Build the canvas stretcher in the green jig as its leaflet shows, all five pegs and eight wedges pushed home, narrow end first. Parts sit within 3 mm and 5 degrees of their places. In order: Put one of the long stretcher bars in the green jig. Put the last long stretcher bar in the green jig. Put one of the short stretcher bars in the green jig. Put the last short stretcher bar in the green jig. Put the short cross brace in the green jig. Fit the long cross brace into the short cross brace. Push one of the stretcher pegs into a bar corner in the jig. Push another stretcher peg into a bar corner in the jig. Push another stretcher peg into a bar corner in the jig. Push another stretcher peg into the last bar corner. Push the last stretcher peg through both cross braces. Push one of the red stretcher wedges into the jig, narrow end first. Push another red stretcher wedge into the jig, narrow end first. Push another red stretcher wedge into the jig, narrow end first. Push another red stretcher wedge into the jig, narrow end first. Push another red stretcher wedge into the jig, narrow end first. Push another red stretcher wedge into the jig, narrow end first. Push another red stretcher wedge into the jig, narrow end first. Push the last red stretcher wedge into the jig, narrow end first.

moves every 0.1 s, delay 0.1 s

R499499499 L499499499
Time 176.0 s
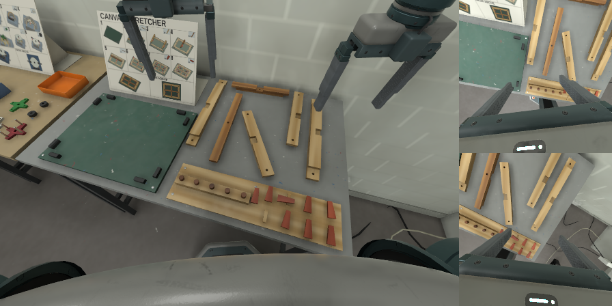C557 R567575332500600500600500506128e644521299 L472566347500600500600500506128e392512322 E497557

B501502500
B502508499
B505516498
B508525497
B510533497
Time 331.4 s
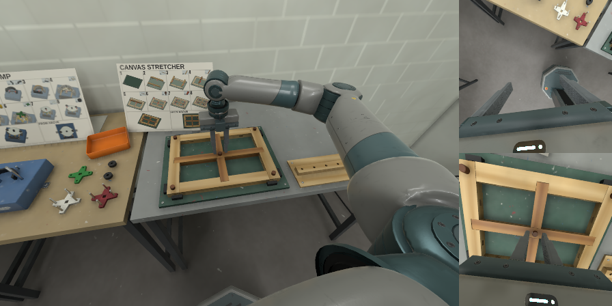C546 R492630378500600499598500518033e575568364 L371569250500600500575500566128e341542182 E475546

R563499502e555493483
R569500502500499500500
R571499501500499500500
R570499501500498500500
R570499501
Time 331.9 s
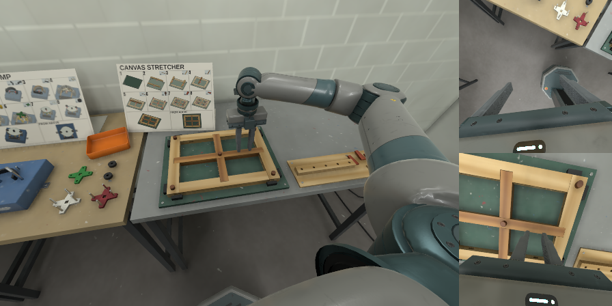C546 R517629379500600499598500519033e599566356 L371569250500600500575500566128e341542182 E475546

R570499501
R571500501500499499500
R571499502
R571499502500499500500
R570499501500499500500
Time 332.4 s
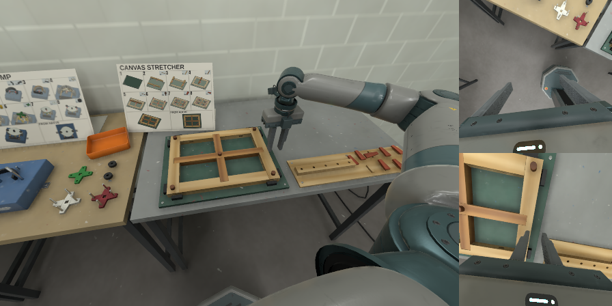C546 R547629380500600499598500521033e622563341 L371569250500600500575500566128e341542182 E475546

R570499501500498500500
R570499501
R570499501500499499503
R570499502500499499500
R570499501
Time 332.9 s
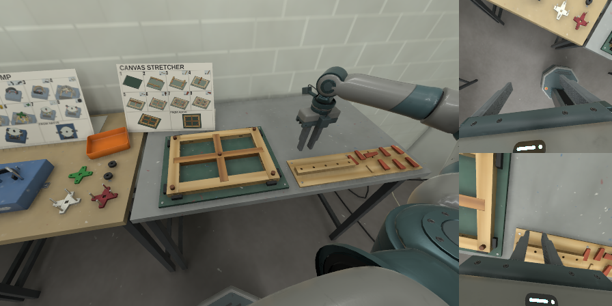C546 R577629382499600499597501523036e639558323 L371569250500600500575500566128e340542182 E475546

R570499501501499500500
R570499501501499500500
R570499501
R570499501500499499500
R570499501500498499500e511494479
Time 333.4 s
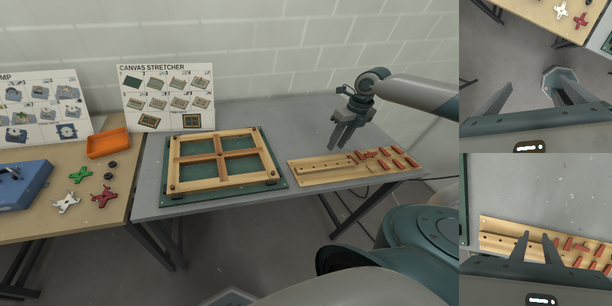C546 R607629383499600499597501525036e648552308 L371569250500600500575500566128e340542182 E475546

R570499501e509497481
R570499502501499500500
R570499501501499500500
R570499501501499499500
R570499501
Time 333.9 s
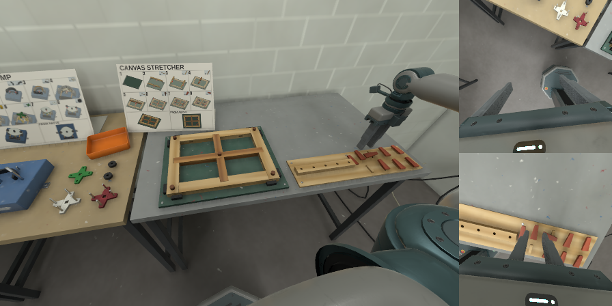C546 R638629384499600499596501527036e651550301 L371569251500600500575500566128e340542182 E475546

R570499501501499499500
R570499501500499499500
R568501501500498499500
R563504501
R547513501
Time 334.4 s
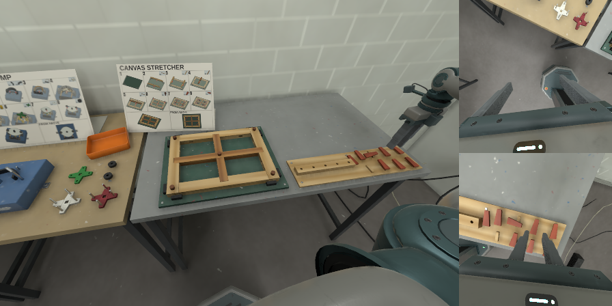C546 R668629385499600499596502529036e650551303 L371569251500600500575500566128e340542182 E475546

R529520501
R513517500
hold
R501501499501500499500
hold
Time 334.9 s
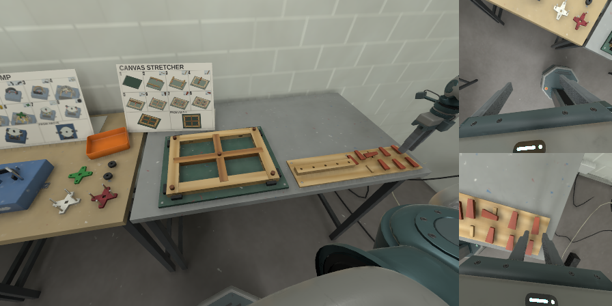C546 R681635385499600499596501529036e648554308 L371569251500600500575500566128e340542182 E475546

hold
hold
hold
R499499499
R497498499
hold
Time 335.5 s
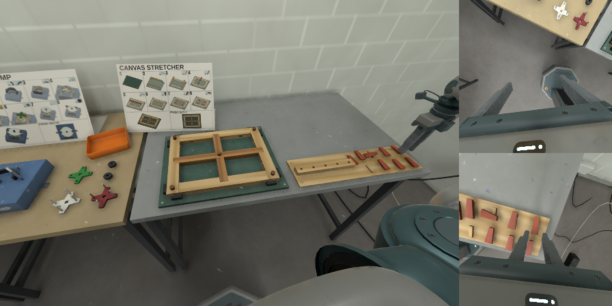C546 R681635385500600500596500529036e648553308 L371569251500600500575500566128e340542182 E475546

R497498499
hold
hold
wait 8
R500504498
R500509498
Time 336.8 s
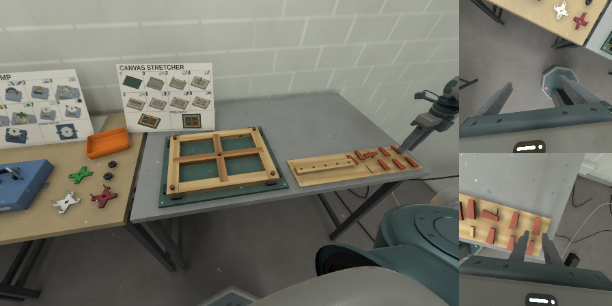C546 R680635385500600500596500529036e648553308 L371569251500600500575500566128e340542182 E475546

R500513498
R499512498
R500508498
hold
hold
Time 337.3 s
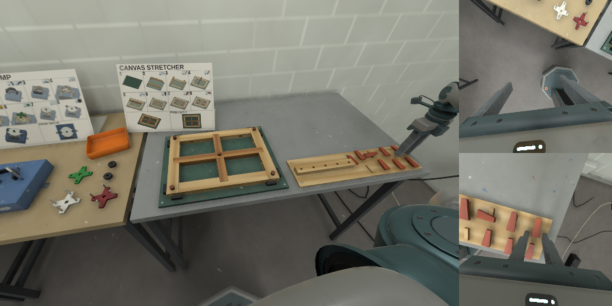C546 R680640385500600500596500529036e648554308 L371569251500600500575500566128e340542182 E475546

hold
R499498499500500499483
hold
hold
hold
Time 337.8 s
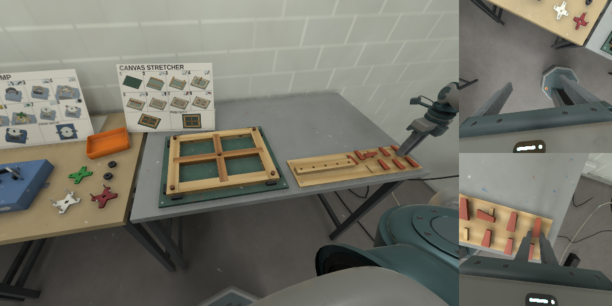C546 R680640385500600500596500529022e648554308 L371569251500600500575500566128e340542182 E475546

R500499499500500500497
R500499499500500500497
R500499499500500500497
R500498499500500500497
R500498499500500500497
R499498499500500500497
R499499499500500500497
R499491499500500500497
R500476499500500500497
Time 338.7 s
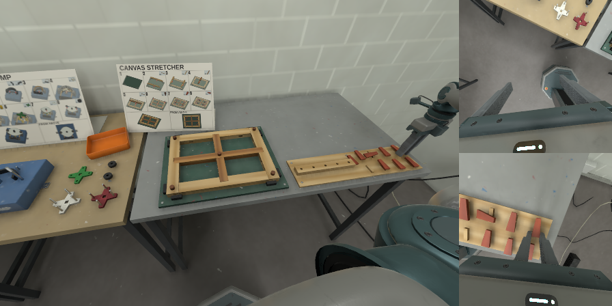C546 R680640385500600499596500529022e648554309 L371569251500600500575500566128e340542182 E475546

R495464499500500500497
R485462498500500500497
R468471499499500500497
R451483499498501500497
R438493500497501500497
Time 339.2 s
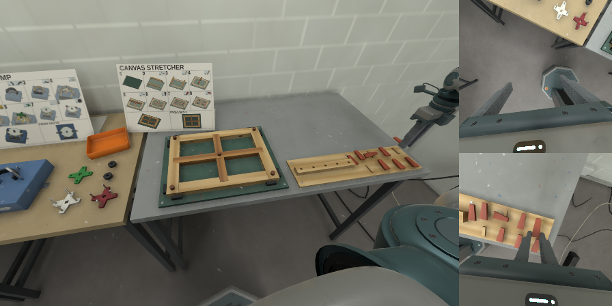C546 R674628385500600499596500529022e649551305 L371569251500600500575500566128e340542182 E475546

R431498499497501500497
R430499499497501500497
R429499499497501500497
R429499499497501500500
R429499499497501501500
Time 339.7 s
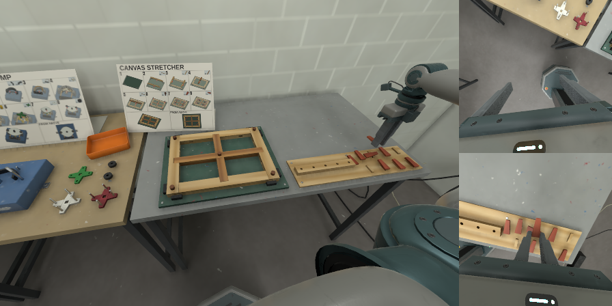C546 R645627385502600495596500528022e650550304 L371569251500600500575500566128e340542182 E475546

R429499500496501501500
R429499500496501500500
R429499500496501500500
R429499499497501500500
R430499499497501500500e481510533
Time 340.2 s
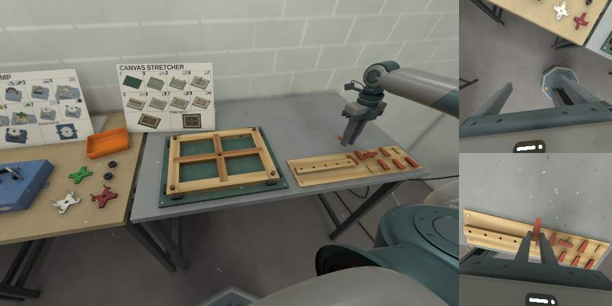C546 R614627386502599490597500526022e646554312 L371569251500600500575500566128e340542182 E475546

R430499499497501500500e477509536
R430499500497501500500e473508538
R430499500497501500500
R430499499497501500500
R430499499497501500500
